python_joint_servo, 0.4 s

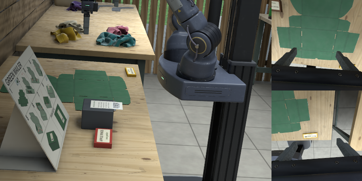R joints 3 1 -14 94 -19 80 -14, 364 -394 344, 0 0 -100, 0 -100 0, 110. L joints -36 49 -5 66 -14 77 36, 513 -42 271, 0 0 -100, 0 -100 0, 110. Torso joints 533. Base. Camera 565 1884 637, -14 -94 -31, -99 12 9
right.servo_j([0.045, 0.013, -0.246, 1.635, -0.336, 1.401, -0.249])
right.gripper.move(0.110)
left.servo_j([-0.621, 0.848, -0.084, 1.145, -0.238, 1.347, 0.636])
left.gripper.move(0.110)
torso.move(0.533)
base.move(0.000, 0.000, 0.000)

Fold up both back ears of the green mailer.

right.servo_j([0.036, 0.061, -0.237, 1.650, -0.329, 1.349, -0.212])
right.gripper.move(0.105)
left.servo_j([-0.595, 0.846, -0.086, 1.180, -0.241, 1.302, 0.618])
left.gripper.move(0.104)
